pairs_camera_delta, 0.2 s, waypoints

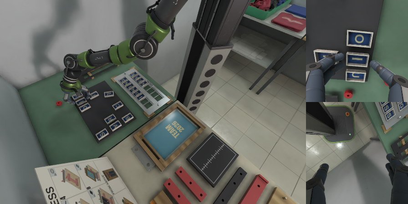R 64 -438 933, -25 60 76, -95 1 -31, 126, tips 0 -75 146, 12 74 147, -12 74 147. L -413 -16 794, -4 58 81, -77 50 -39, 59, tips 0 38 145, 12 -37 146, -12 -37 146. Base. Camera 1534, 4 -59 -81

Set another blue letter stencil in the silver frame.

R: position x=+0 y=+0 z=+0 rotation rx=+0.0 ry=+0.0 rz=+0.0 thumb thumb_x=+0 thumb_y=+0 thumb_z=+0 index index_x=+0 index_y=+0 index_z=+0 middle middle_x=+0 middle_y=+0 middle_z=+0 | L: position x=-1 y=+6 z=+6 rotation rx=-0.1 ry=+0.0 rz=+0.2 grip=+1 thumb thumb_x=+0 thumb_y=+0 thumb_z=+0 index index_x=+0 index_y=+0 index_z=+0 middle middle_x=+0 middle_y=+0 middle_z=+0 | base forward=+0 left=+0 turn_left=+0.0
